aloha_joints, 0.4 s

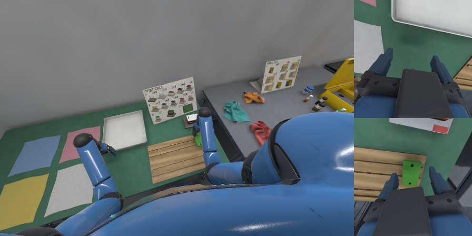R joints 12 5 103 0 -108 -29, 455 -299 891, 0 0 -100, 28 -96 1, 76. L joints 17 9 102 0 -111 -18, 465 336 907, 0 0 -100, -1 -100 0, 94. Torso joints 741. Base. Head -17 54. Camera 100 -22 1657, 55 -17 -81, -30 -95 0
[0.305, 0.155, 1.779, 0.000, -1.932, -0.315, 1.00, 0.217, 0.093, 1.803, -0.004, -1.892, -0.499, 0.80, 0.741, 0.000, 0.000, 0.000, -0.302, 0.951]

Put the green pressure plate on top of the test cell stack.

[0.304, 0.155, 1.778, 0.000, -1.931, -0.314, 1.00, 0.232, 0.003, 1.861, 0.003, -1.858, -0.249, 0.80, 0.741, 0.000, 0.000, 0.000, -0.303, 0.951]
